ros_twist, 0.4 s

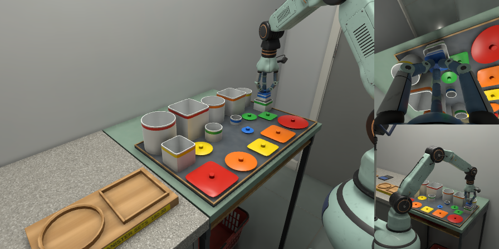R 481 -265 1020, 2 -8 -100, -65 76 -7, 10, tips 0 -13 146, 11 6 146, -12 7 146. Base. Camera -29 671 1393, 65 -59 -48, -68 -73 -3

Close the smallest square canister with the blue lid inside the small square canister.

twist: {linear: {x: -0.001, y: -0.001, z: -0.101}, angular: {x: -0.01, y: -0.02, z: 0.01}}
gripper: {position: 0.000}
thumb: {thumb_x: 0.000, thumb_y: 0.000, thumb_z: 0.000}
index: {index_x: 0.000, index_y: 0.000, index_z: 0.000}
middle: {middle_x: 0.002, middle_y: 0.004, middle_z: 0.000}
cmd_vel: {linear: {x: 0.000, y: 0.000}, angular: {z: 0.000}}
